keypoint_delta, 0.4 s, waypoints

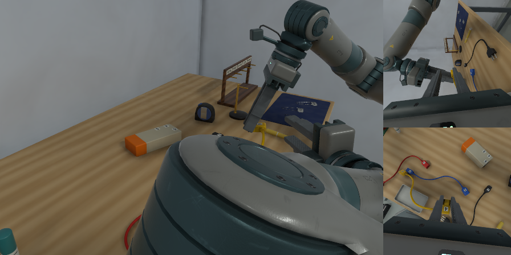R 154 311 648, -34 94 -1, 18 7 98, 22. L 228 284 568, -16 10 98, 13 99 -8, 36. Camera 478, 2 45 89, 100 -4 0

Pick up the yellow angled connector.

R504477478507504547506499501 L494504537499500500499500500
